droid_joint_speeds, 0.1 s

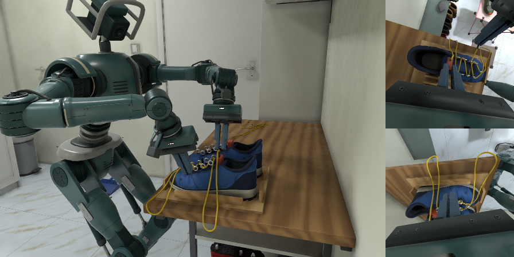R joints 80 66 -80 104 -81 71 114, 474 -259 118, 15 38 -91, -96 -14 -22, 4. L joints 91 -1 -89 61 -81 65 -21, 533 -146 153, 7 -46 -89, -99 -14 -1, 7. Torso joints 309. Base. Camera 795 -931 435, -39 88 -27, 92 40 -3

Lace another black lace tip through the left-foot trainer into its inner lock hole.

[0.00, 0.00, 0.01, -0.02, 0.03, 0.02, -0.03, 1.00, -0.08, -0.09, -0.04, -0.12, -0.03, -0.07, -0.05, 0.92, 0.000, 0.000, 0.000, 0.00]
